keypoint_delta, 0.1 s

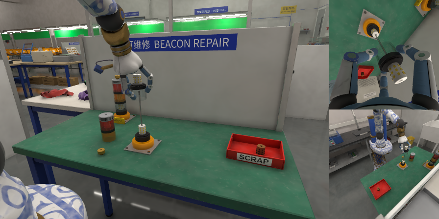R -103 166 673, 16 92 37, 36 -40 84, 51, tips 0 -25 146, 34 19 146, -32 17 146. Base. Camera 389, -1 33 94, 100 3 0

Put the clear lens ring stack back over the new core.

R501507503506494510495507485t500509497i486493496m514494496 B500500500
